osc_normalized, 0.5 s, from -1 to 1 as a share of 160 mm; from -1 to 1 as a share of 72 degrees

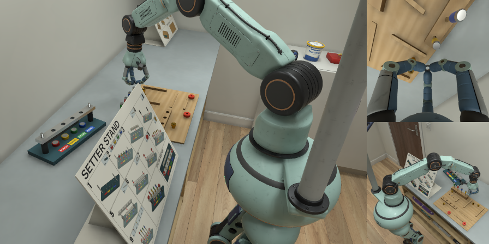R 529 -368 99, 0 1 -100, 100 6 0, 10, tips 0 -14 132, 11 6 133, -11 6 133. Base. Camera 172 728 688, 10 -83 -56, -98 -18 10

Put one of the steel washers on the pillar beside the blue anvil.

[0.299, 0.478, 0.151, -0.004, 0.002, 0.284, 1.00, 0.000, 0.000, 0.000, 0.000, 0.000, 0.000, 0.000, 0.000, 0.000, 0.000, 0.000, 0.000]
